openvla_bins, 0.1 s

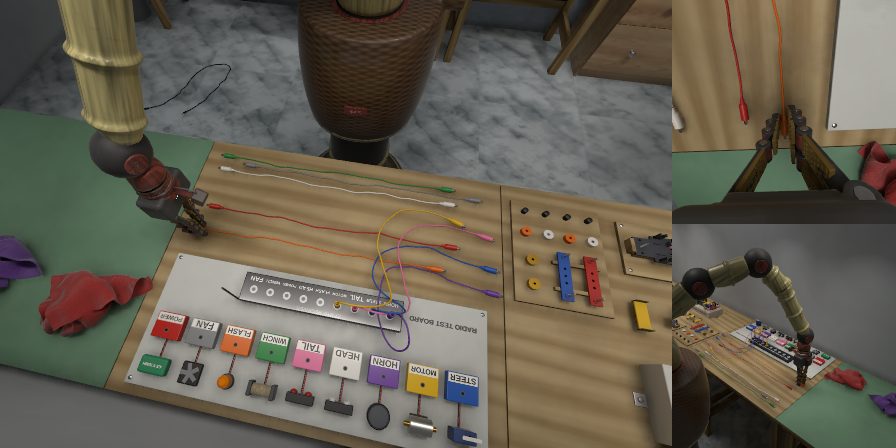R -326 4 732, 1 42 91, -19 89 -41, 11. Base. Camera 680, -1 -42 -91

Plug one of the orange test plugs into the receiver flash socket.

131 126 120 128 131 128 0 128 128 128
